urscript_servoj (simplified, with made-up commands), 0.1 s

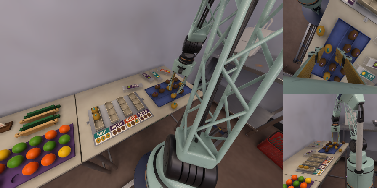R joints 44 18 133 3 30 24, 403 -348 970, 1 3 -100, 94 33 2, 57. Torso joints 63. Base. Head -30 46. Camera 50 169 1493, 60 -35 -72, -50 -87 0
servoj([0.7693, 0.3135, 2.3135, 0.0557, 0.5273, 0.4120])
rq_move(172)
set_torso([0.063])
set_base([0.000, 0.000, 0.0000])
set_head([-0.5219, 0.8036])

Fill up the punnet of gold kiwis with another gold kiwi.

servoj([0.7736, 0.3349, 2.3208, 0.0113, 0.4830, 0.4633])
